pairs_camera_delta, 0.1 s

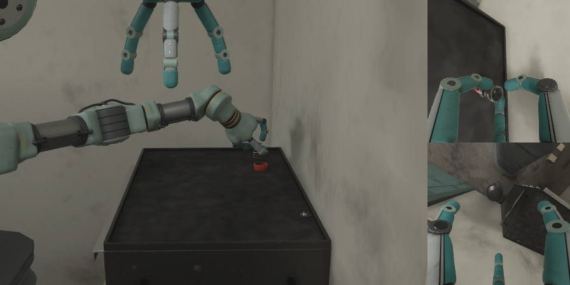R -55 -102 690, 0 96 27, -2 -27 96, 142, tips 0 -82 147, 71 41 147, -71 41 147. L 137 10 1449, 57 48 67, 48 -86 20, 23, tips 0 19 131, 18 -8 132, -18 -8 132. Camera 474, 0 -96 -27

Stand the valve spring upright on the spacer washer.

R: position x=+0 y=+0 z=+0 | L: position x=+10 y=+7 z=+9 grip=-15 thumb thumb_x=+0 thumb_y=+0 thumb_z=+0 index index_x=-5 index_y=+1 index_z=-2 middle middle_x=+6 middle_y=+1 middle_z=-3
